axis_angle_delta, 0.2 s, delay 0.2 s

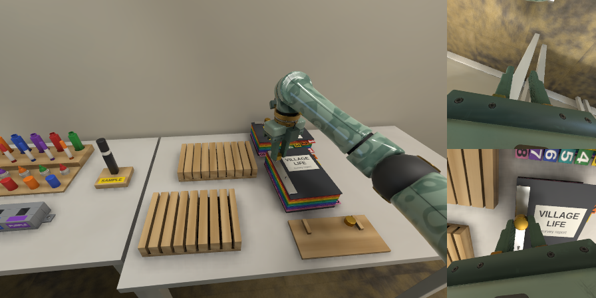R 603 -290 950, 0 0 -100, 22 -97 0, 24. L 294 149 662, 19 -22 -96, 8 97 -21, 28. Base. Head -12 37. Camera 172 -19 1336, 78 -17 -61, -21 -98 0

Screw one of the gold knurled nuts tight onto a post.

right position: 0.1 0.0 -0.7; rotation: -0.53 -0.77 0.36 0.1; gripper: 1.8
left position: 0.0 0.0 0.0
base: 0.0 0.0 0.0
